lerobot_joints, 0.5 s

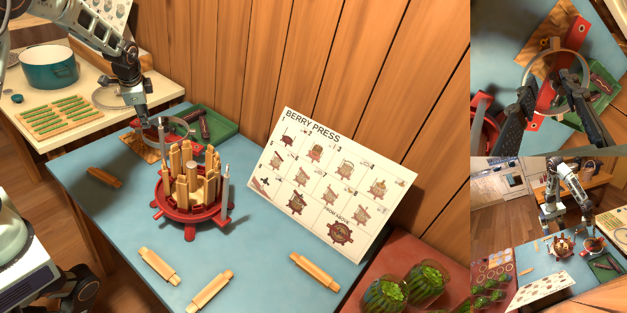R joints -1 24 20 111 -4 28 -124, 530 197 186, 27 20 -94, 51 80 32, 37. Torso joints 330. Base. Camera 79 -570 787, 58 48 -66, 68 -73 7
{"j1.pos": -1.5, "j2.pos": 23.5, "j3.pos": 20.3, "j4.pos": 110.9, "j5.pos": -4.2, "j6.pos": 27.9, "j7.pos": -123.8, "grip.pos": 27, "t1.pos": 329.6, "forward.pos": 0.0, "left.pos": 0.0, "turn_left.pos": 0.0}

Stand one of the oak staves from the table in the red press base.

{"j1.pos": 12.9, "j2.pos": 24.1, "j3.pos": 24.5, "j4.pos": 125.1, "j5.pos": 22.3, "j6.pos": 31.7, "j7.pos": -122.2, "grip.pos": 29, "t1.pos": 329.9, "forward.pos": 0.0, "left.pos": 0.0, "turn_left.pos": 0.0}
